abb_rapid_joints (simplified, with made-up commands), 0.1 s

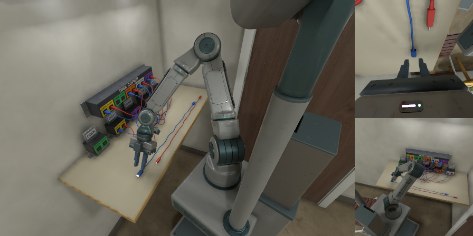R joints 43 36 74 137 -11 25 -69, 351 215 51, -11 49 -86, -97 -23 -1, 26. Torso joints 471. Base. Camera -93 442 676, 52 -58 -62, -77 -64 -4
MoveAbsJ [43.4,35.8,73.8,136.8,-11.0,25.1,-68.8], v10, fine, tool0;
g_MoveTo 25.8;
Set_torso [471.5];
Set_base [0.0,0.0,0.0];

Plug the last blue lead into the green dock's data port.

MoveAbsJ [42.2,36.1,72.5,137.0,-11.5,24.1,-68.6], v60, fine, tool0;
Set_base [-0.1,0.0,0.0];
